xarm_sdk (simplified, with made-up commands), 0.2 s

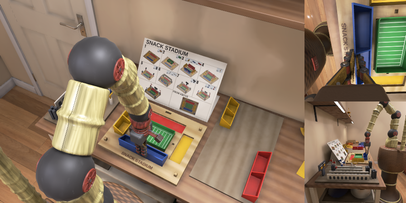R 378 63 66, 0 0 -100, 100 2 0, 3. Base. Camera -99 -283 1085, 55 34 -76, 51 -86 -1
arm.set_servo_cartesian([378.1, 62.6, 66.1, -179.8, 0.1, 91.2])
arm.set_gripper_position(20)
base.move(0.0, 0.0, 0.0)

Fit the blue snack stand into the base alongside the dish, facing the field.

arm.set_servo_cartesian([378.5, 62.8, 61.7, -179.9, 0.1, 91.2])
arm.set_gripper_position(0)
base.move(0.2, -0.1, 0.0)
